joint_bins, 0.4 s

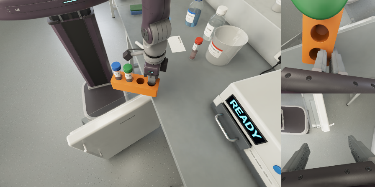R joints 3 32 11 99 27 39 53, 484 -143 1065, 5 29 -96, 97 21 11, 94. L joints 16 52 14 108 -4 6 47, 402 290 885, 1 1 -100, -86 50 -1, 13. Torso joints 819. Camera 704 160 1344, -48 13 -87, 28 96 -2

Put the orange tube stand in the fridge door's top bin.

128 125 134 124 128 129 128 255 92 130 129 153 158 100 191 0 128
